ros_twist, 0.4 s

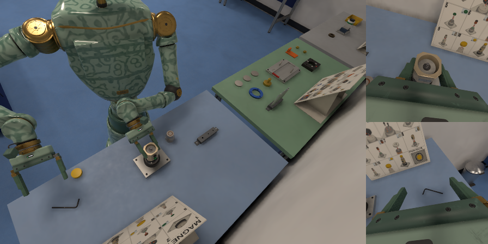R 551 -324 158, 81 13 -57, 15 -99 0, 110. L 521 53 112, 79 28 -54, 33 -95 -1, 54. Base. Camera 866 -15 855, -50 28 -82, 35 93 10

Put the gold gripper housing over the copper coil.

right_twist: {linear: {x: 0.000, y: 0.000, z: 0.000}, angular: {x: 0.00, y: 0.00, z: 0.00}}
right_gripper: {position: 0.110}
left_twist: {linear: {x: 0.000, y: -0.001, z: -0.020}, angular: {x: 0.00, y: 0.00, z: 0.00}}
left_gripper: {position: 0.044}
cmd_vel: {linear: {x: 0.000, y: 0.000}, angular: {z: 0.000}}
